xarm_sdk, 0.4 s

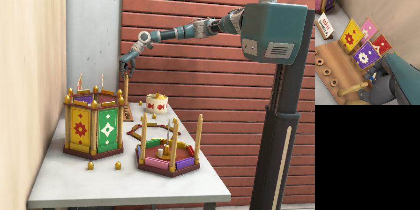R 552 -478 180, 0 0 -100, 92 40 0, 14, tips 15 26 125, 16 67 126, 6 43 74, -10 40 66, -22 39 60. Base. Camera 666 1198 514, -17 -95 -28, -99 15 7
arm.set_servo_cartesian([552.0, -478.3, 179.7, 179.9, 0.2, 113.4])
arm.set_gripper_position(120)
arm.move_thumb(15.4, 26.4, 124.7)
arm.move_index(15.6, 66.6, 125.9)
arm.move_middle(6.1, 43.4, 74.0)
arm.move_ring(-10.1, 40.5, 65.9)
arm.move_little(-21.7, 39.4, 59.6)
base.move(0.0, 0.0, 0.0)

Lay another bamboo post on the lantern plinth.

arm.set_servo_cartesian([551.9, -478.1, 158.7, 179.8, 0.2, 113.3])
arm.set_gripper_position(0)
arm.move_thumb(15.5, 34.3, 124.8)
arm.move_index(16.5, 55.3, 126.1)
arm.move_middle(6.3, 43.7, 73.6)
arm.move_little(-21.6, 39.5, 59.4)
base.move(-0.1, 0.0, 0.0)
